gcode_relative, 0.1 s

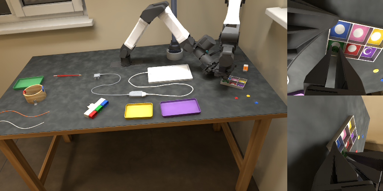R 250 250 802, 57 60 -56, 40 40 83, 0. L 303 236 809, 0 0 -100, 51 86 0, 14. Camera 1277 -73 1474, -79 -9 -61, -5 99 -9

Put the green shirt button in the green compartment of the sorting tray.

T2 G91 G1 X1.0 Y-0.3 Z-0.7 A-0.1 B-0.2 C0.0 S12.4
